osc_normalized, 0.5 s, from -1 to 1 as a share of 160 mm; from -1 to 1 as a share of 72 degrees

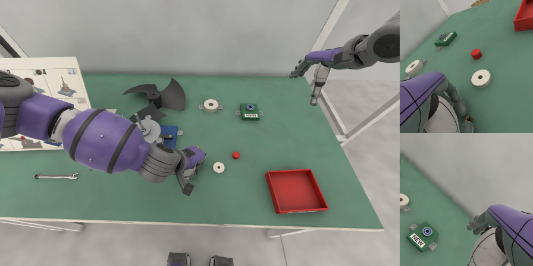R 528 -265 209, 0 0 -100, 97 23 0, 96, tips 15 -12 123, 21 106 124, 4 106 125, -13 107 122. L 332 36 -2, -8 -2 -100, -84 53 5, 5, tips 18 -32 107, 18 -59 108, 7 -44 68, -10 -41 61. Base. Head 4 55. Camera 115 5 536, 57 4 -82, 8 -100 0

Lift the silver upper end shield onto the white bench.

[0.000, 0.000, 0.000, 0.000, 0.000, 0.000, -1.00, 0.000, 0.000, 0.000, 0.000, 0.000, 0.000, 0.000, 0.000, 0.000, 0.000, 0.000, 0.000, 0.001, 0.000, 0.116, 0.000, 0.000, 0.000, 0.93, 0.000, -0.011, -0.001, 0.000, 0.000, 0.000, -0.003, 0.001, 0.019, 0.000, 0.003, 0.017, 0.000, 0.000, 0.000, 0.000, 0.000]
